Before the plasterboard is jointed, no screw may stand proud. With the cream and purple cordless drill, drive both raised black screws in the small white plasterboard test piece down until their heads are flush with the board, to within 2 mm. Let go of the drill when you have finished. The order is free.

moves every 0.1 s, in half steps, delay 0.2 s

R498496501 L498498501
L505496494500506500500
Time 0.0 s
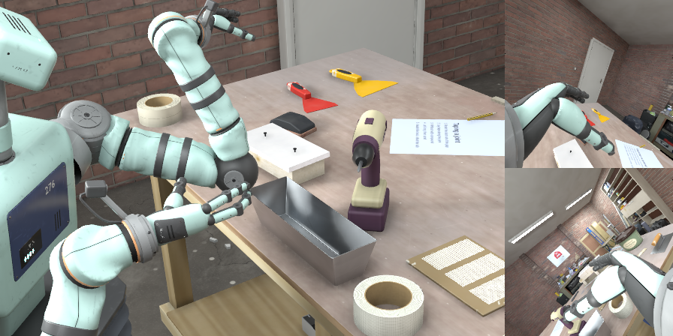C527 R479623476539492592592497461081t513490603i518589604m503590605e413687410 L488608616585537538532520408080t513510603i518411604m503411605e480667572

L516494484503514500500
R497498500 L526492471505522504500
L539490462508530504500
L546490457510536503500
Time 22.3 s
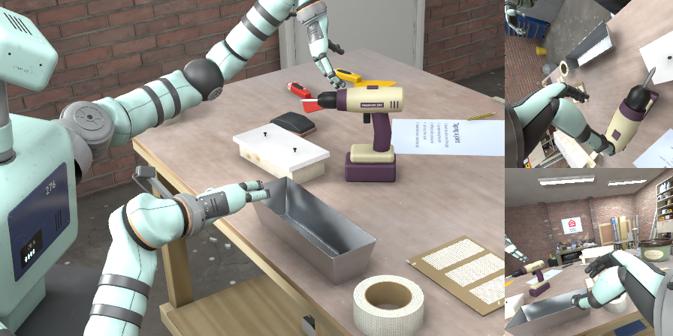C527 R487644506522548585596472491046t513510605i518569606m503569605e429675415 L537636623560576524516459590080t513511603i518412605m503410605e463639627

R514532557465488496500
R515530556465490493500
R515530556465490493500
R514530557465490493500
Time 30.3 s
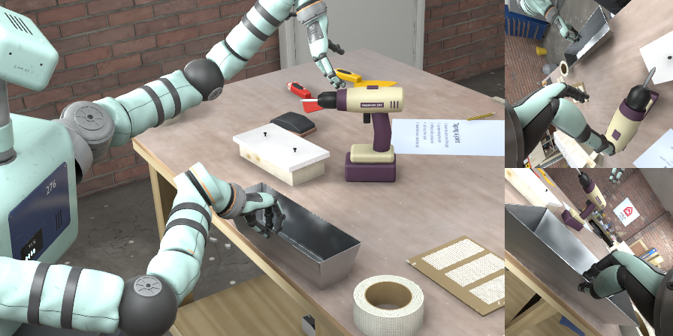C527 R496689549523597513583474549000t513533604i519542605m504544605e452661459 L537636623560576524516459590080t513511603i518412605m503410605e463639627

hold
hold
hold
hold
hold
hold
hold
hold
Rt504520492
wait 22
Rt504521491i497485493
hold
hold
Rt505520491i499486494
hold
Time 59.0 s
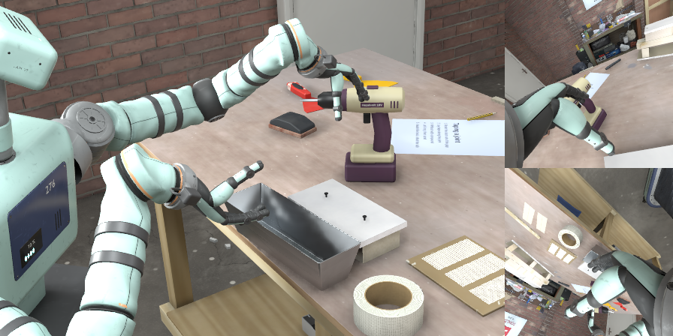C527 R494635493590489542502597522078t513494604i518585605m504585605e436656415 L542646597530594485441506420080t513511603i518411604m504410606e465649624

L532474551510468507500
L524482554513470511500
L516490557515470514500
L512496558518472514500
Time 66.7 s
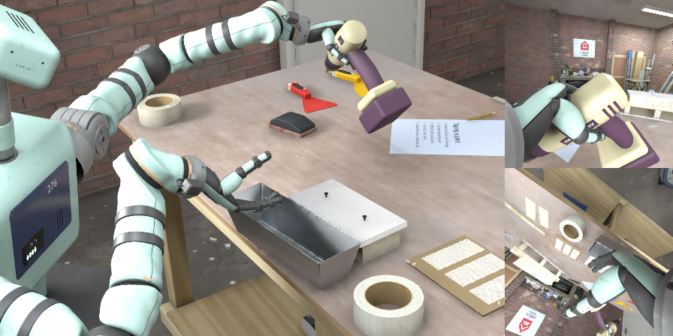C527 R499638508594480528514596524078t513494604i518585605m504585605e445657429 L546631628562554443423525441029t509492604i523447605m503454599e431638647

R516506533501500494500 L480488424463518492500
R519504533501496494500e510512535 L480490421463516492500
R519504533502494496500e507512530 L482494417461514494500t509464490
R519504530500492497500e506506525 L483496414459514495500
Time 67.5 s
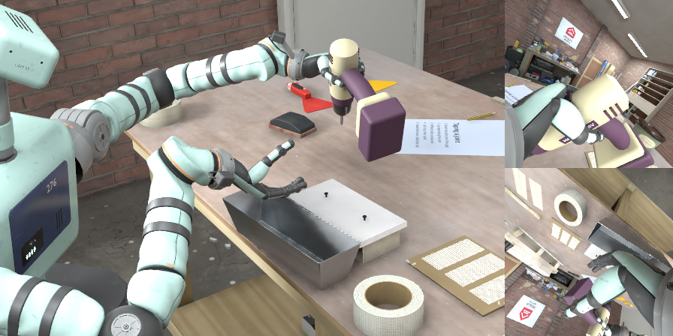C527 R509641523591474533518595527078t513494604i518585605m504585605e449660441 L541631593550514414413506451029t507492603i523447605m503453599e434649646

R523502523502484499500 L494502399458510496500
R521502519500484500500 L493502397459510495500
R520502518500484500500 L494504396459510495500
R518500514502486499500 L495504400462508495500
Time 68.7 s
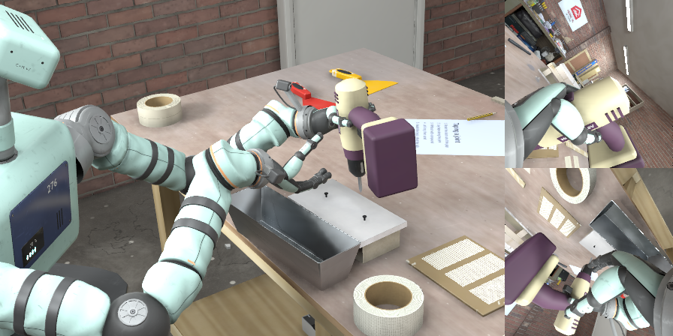C527 R520643533581473551512594531078t513494604i518585605m504585605e450657444 L541635554539471413408490462029t503491603i523447605m503451599e453690614

R493496497 L497486500493504497500
R490498497 L500480503492508499500
R487498495 L502474506494512499500
R484498492 L503468508496518498500
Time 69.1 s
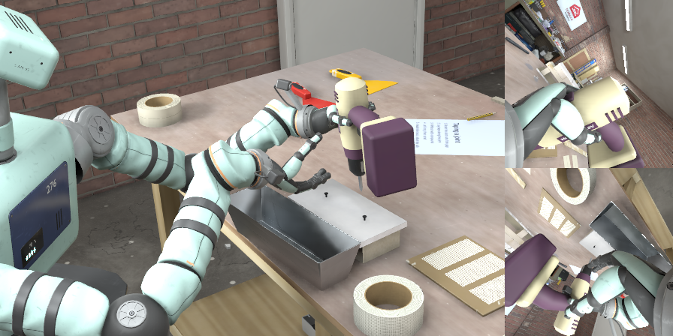C527 R520643532581472551512594531078t513494604i518585605m504585605e450657444 L541634554537470412407490464029t503491603i523447605m503450599e453690615

R483498490 L504470509494520499500
R481500491 L506476508494522499500
R483500490 L504482492497524500500e504342564
R484498492 L506488508496514501500e499314550
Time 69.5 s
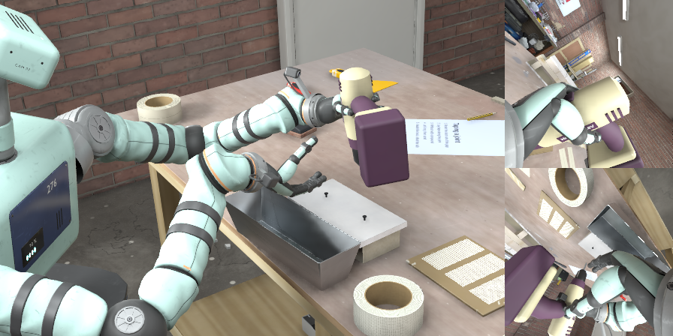C527 R517644531581472551513594531078t513494604i518585605m504585605e449658442 L542630555524470408403490478029t503491603i523447605m503450599e454677625

R487498492 L508490531494506502500e495354523
R488498494 L507488530496508501500
R487498495 L503488515496514501500
R488498494 L500490507496512501500
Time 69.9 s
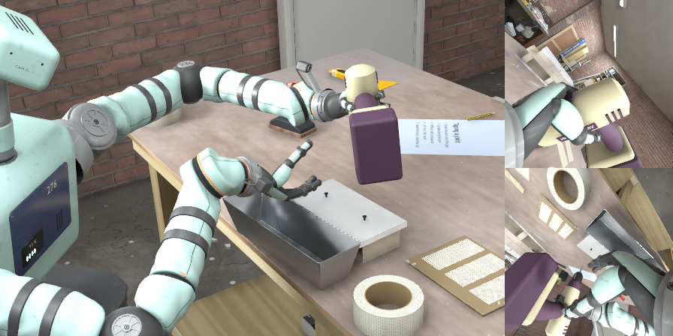C527 R515645530582472551513594531078t513494604i518585605m504585605e449660440 L544629558514469406401490489029t502490603i523447605m503450599e453643636

R489496495 L500488503496508501500
R490496497 L497488500496506501500
hold
hold
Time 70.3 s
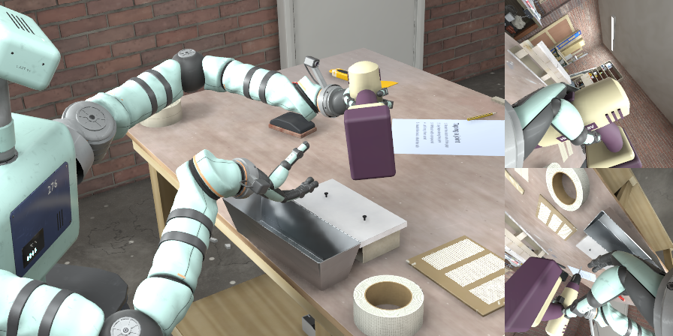C527 R514645529581472551512594531078t513494604i518585605m504585605e448660439 L545629560506469405401490497029t502490603i523447605m503450599e454636635

hold
hold
R493494497 L495488496
R493492497 L495486496
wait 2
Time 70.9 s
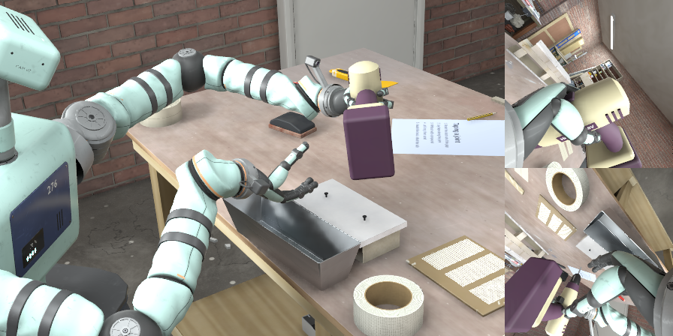C527 R514645529581472551512594531078t513494604i518585605m504585605e448660439 L545629560505470405400490498029t502490603i523447605m503450599e454635634

hold
Le508494494
Le507482493
Re498498504 Le506478491
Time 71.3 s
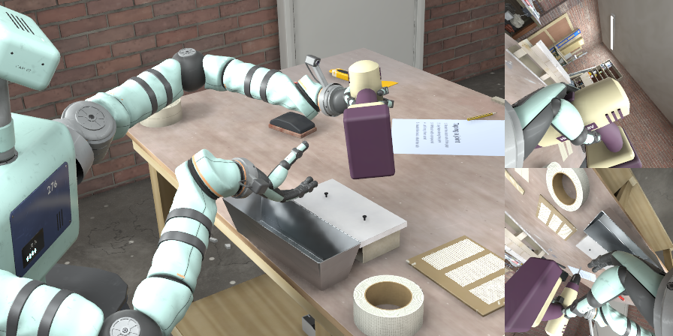C527 R514645529581472551512594531078t513494604i518585605m504585605e448660439 L545629560505470405401490498029t502490603i523447605m503450599e454635634

Re499500506 Le507476490
Le506478488
hold
Le509492491
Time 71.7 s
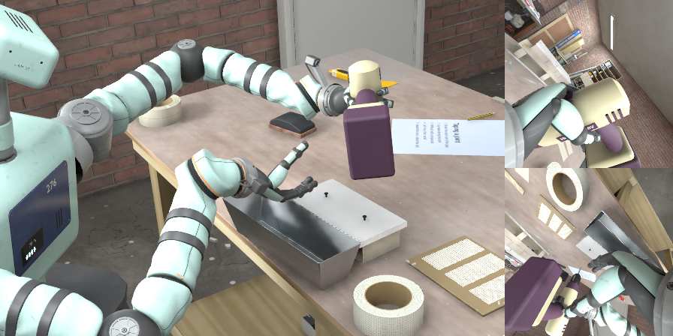C527 R514645529581472551513594531078t513494604i518585605m504585605e448660439 L545629560505469405400490498029t502490603i523447605m503450599e454628633

hold
R492496499
hold
hold
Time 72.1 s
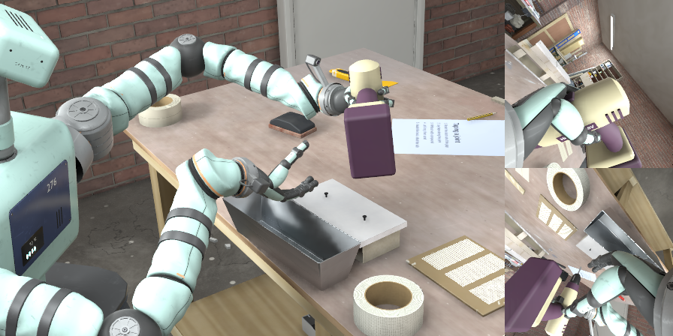C527 R514645529581472551513594531078t513494604i518585605m504585605e448660439 L546629560505470405400490498029t502490603i523447605m503450599e454626632

R500494500 L495492493494496502500
R502494503 L492496489494492502500
R506494508 L488500487492488503500
R510494510499502498500 L484502482492486503500
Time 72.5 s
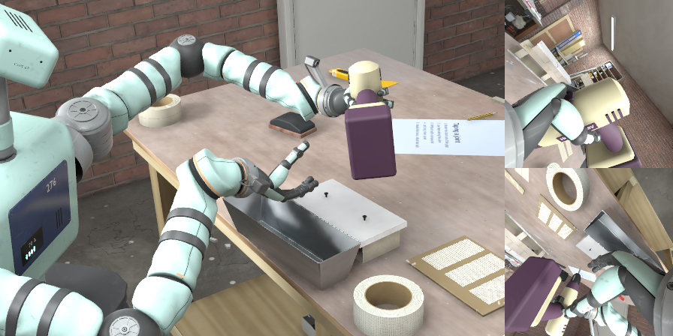C527 R515645529582472551512594531078t513494604i518585605m504585605e448660440 L545629560507469405401490496029t502490603i523447605m503450599e454627633

R513494511 L485506479493484505500
R513494511 L485508476493484505500
R514494510 L487506475493484505500
R514494510502502499500 L487506475493482505500
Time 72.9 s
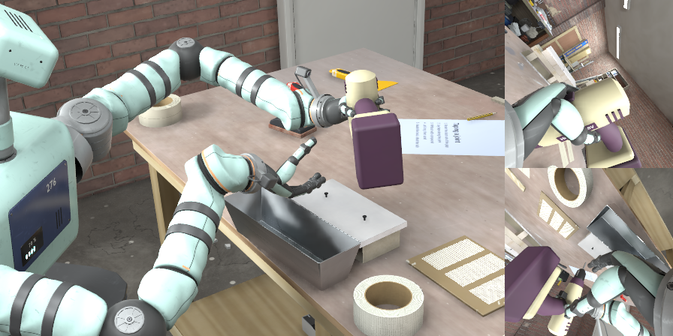C527 R518644532582472551513594530078t513494604i518585605m504585605e449659443 L544633557519468407402487484029t502490603i523447605m503450599e454629634

R510494510 L488504479492484503500
R506494508 L488502484492488503500
R502496503 L491496487494494502500
R498496501 L493494490496496501500
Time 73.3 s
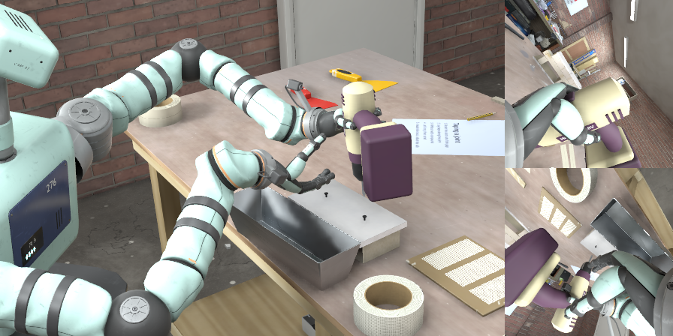C527 R522644535582472550514594531078t513494604i518585605m504585605e450657446 L543636553531467411405484473029t502490603i523447605m503450599e455629633

hold
hold
hold
R494494499 L493490497493500500500
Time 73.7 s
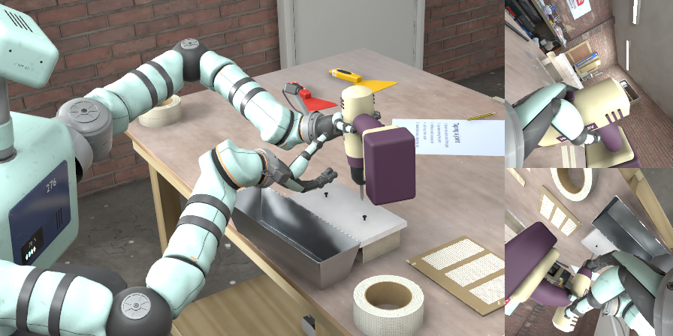C527 R523644535582472550514594531078t513494604i518585605m504585605e451657448 L543637552534467412406483470029t502490603i523447605m503450599e456629632

R497494500
R510490507
R526484516
R533482518
R532482521500500500500
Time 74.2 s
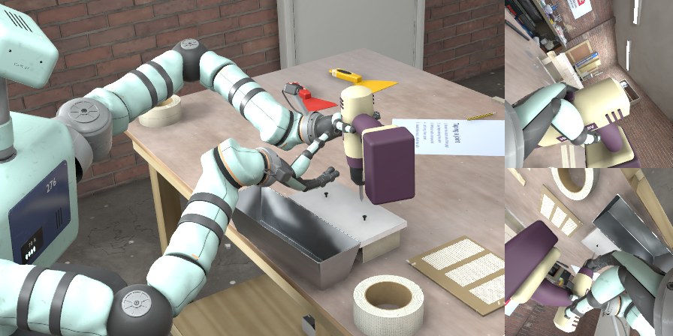C527 R525644536582472550514594531078t513494604i518585605m504585605e451656449 L542637552534467412406483470029t502490603i523447605m503450599e456629632

R536482523
R540480525 L495488496
R531482520
R518486512
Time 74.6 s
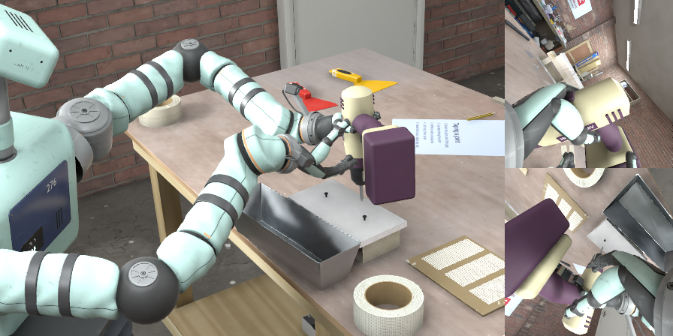C527 R535640542582472550513594531078t513494604i518585605m504585605e453648460 L542637552534467412406483470029t502490603i523447605m503450599e456629632

R505490504
hold
hold
Rt500503500i500496500m499497500
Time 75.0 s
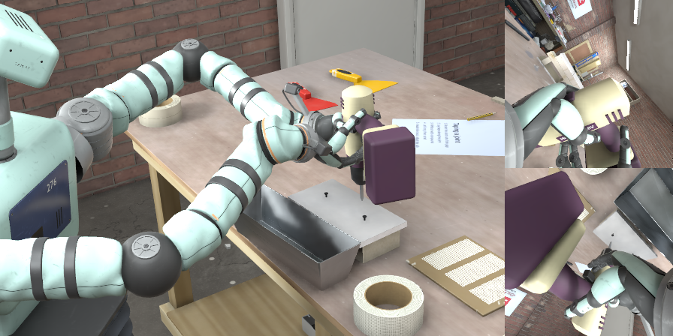C527 R540639545582472550513594531078t513494604i518585605m504585605e454645464 L543637552534467412406483470029t502490603i523447605m503450599e456629632

Rt500505500i500494500m499495500
Rt500505500i500494500m499495500
Rt500504500i500494500m500495500
Rt500505500i500494500m500495500
Rt500505500i500494500m500495500
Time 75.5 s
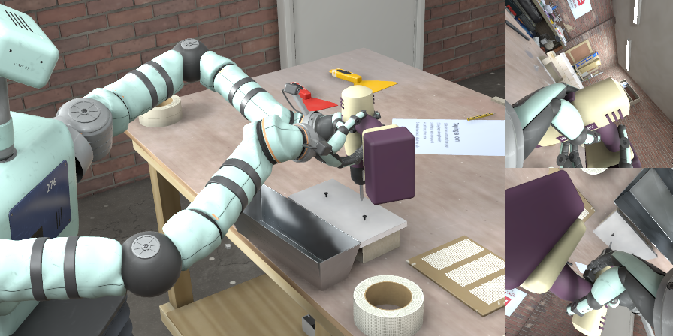C527 R540639545582472550513594531068t513499605i518578605m503581605e454645464 L543637552534467412406483470029t502490603i523447605m503450599e456629632

Ri500494500m500495500
Rt500501500i500499500m500499500
Rt500513500i499491500m500496500
Rt501527498i499483499m500492500
Rt502536494i499477497m500488499
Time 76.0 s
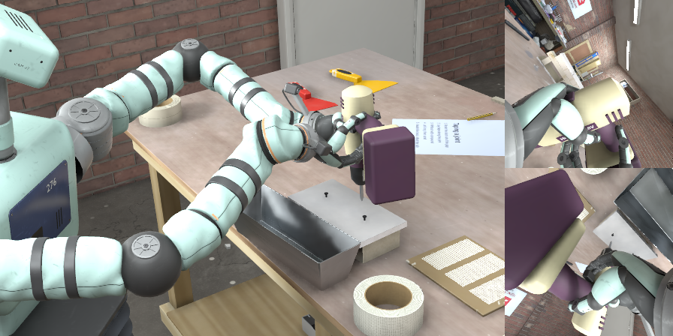C527 R540639545582472550513594531061t513502604i518574605m504577605e454645464 L543637552534467412406483470029t502490603i523447605m503450599e456629632

hold
Rt503534492i500477496m500487498
Rt503534491i500476495m500486498
Rt503535490i500476494m500486497
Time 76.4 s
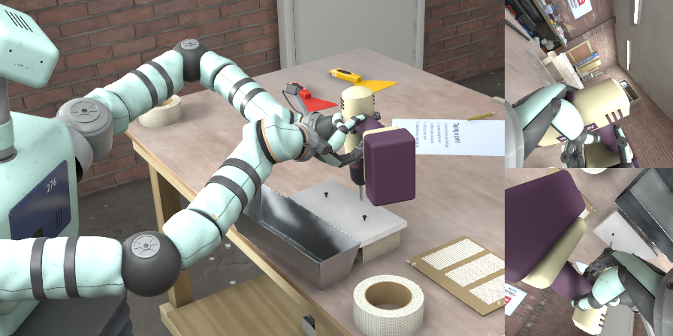C527 R540638545582472550514594531049t512509605i517568605m503572605e454645464 L543637552534467412406483470029t501490602i523447605m503449599e456629632

hold
Rt504535490
hold
hold
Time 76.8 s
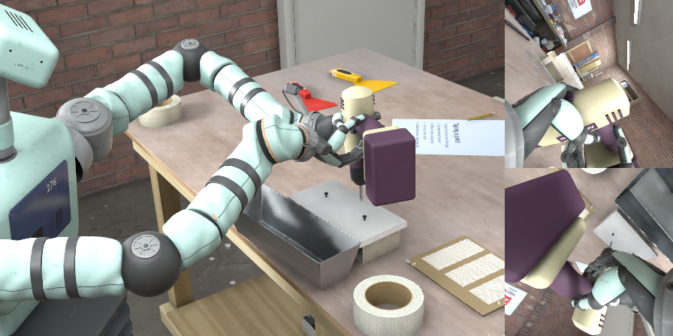C527 R540638545582472550514594531047t512509605i518567605m503570605e454645464 L543637552534467412406483470029t501490602i523447605m503449599e456629632

hold
hold
hold
hold
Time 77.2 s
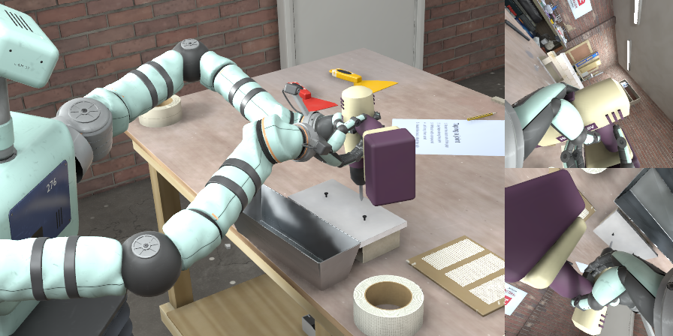C527 R540638545582472550514594531047t512508604i518567605m503570605e454645464 L543637552534467412406483470029t501490602i523447605m503449599e456629632

hold
hold
hold
hold
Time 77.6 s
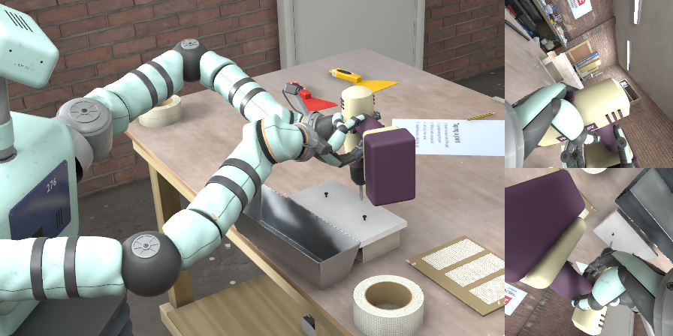C527 R540638545582472550514594531047t512508604i518567605m503570605e454645464 L543637552534467412406483470029t501490602i523447605m503449599e456629632

hold
hold
hold
hold
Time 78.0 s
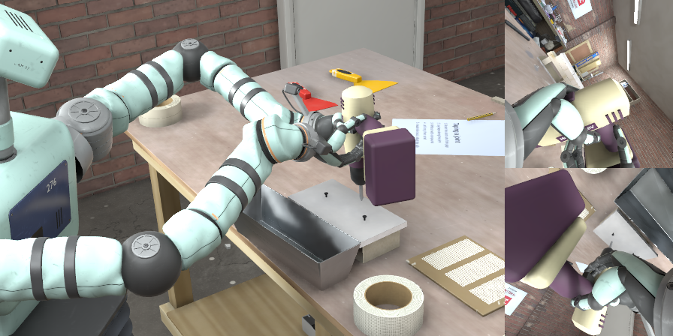C527 R540638545582472550514594531047t512508604i518567605m503570605e454645464 L543637552534467412406483470029t501490602i523447605m503449599e456629632

hold
hold
hold
hold
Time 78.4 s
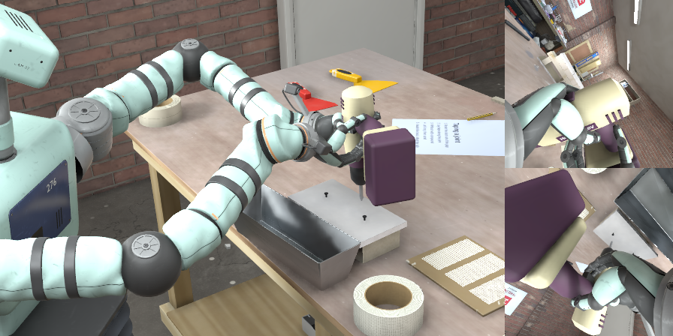C527 R540638545582472550514594531047t512508604i518567605m503570605e454645464 L543637552534467412406483470029t501490602i523447605m503449599e456629632

hold
Rt505536491m500488498
hold
hold
